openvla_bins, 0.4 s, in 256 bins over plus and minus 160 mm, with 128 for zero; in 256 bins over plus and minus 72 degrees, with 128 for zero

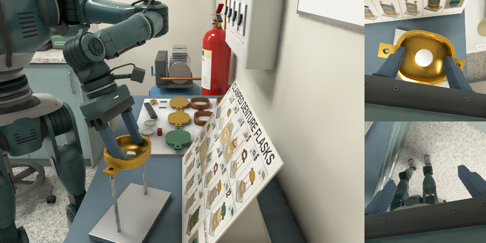R -446 -99 493, 0 90 43, -76 28 -58, 110. L -116 53 614, 35 90 26, -34 38 -86, 70. Base. Camera 1347, 0 -90 -43

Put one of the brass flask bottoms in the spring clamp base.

128 128 128 128 128 128 255 129 139 132 128 128 128 191 128 128 128
